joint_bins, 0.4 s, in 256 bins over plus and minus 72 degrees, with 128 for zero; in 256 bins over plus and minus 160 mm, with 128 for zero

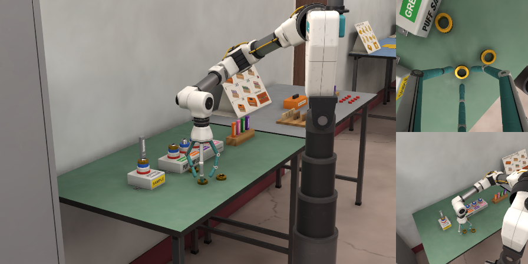R joints 59 37 -90 95 -118 75 88, 427 -94 30, 0 0 -100, -90 43 0, 53, tips 0 -33 199, 29 16 199, -28 17 200. Torso joints 473. Base. Camera 181 1844 795, 13 -95 -29, -99 -13 -2

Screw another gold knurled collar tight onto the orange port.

127 127 128 126 127 126 127 55 128 133 128 125 126 128 132 126 128 128 128 128 128
